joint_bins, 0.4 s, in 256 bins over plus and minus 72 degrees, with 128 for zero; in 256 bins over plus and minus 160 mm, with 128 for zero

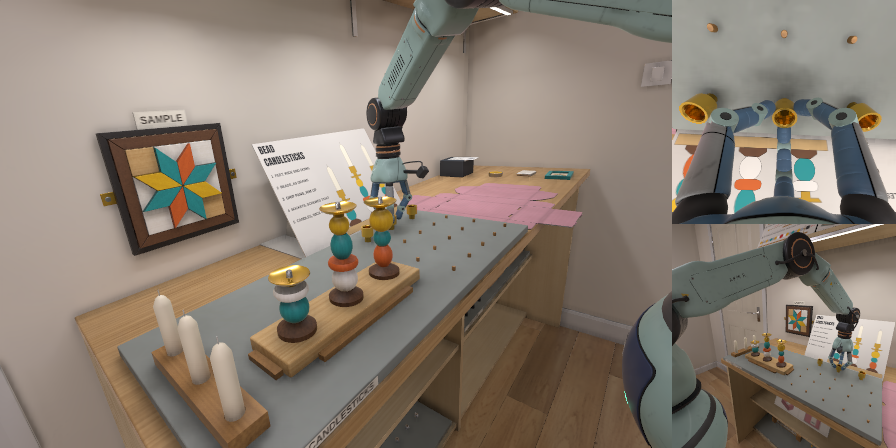R joints 23 53 68 4 53 -90, 562 -251 855, -1 0 -100, 44 90 0, 25, tips 0 -20 147, 19 11 147, -18 10 147. Torso joints 287. Base. Camera 87 421 1109, 68 -67 -31, -72 -69 -9

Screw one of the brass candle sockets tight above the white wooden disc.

128 129 128 128 128 128 14 128 137 124 116 121 122 141 120 122 128 128 128 128
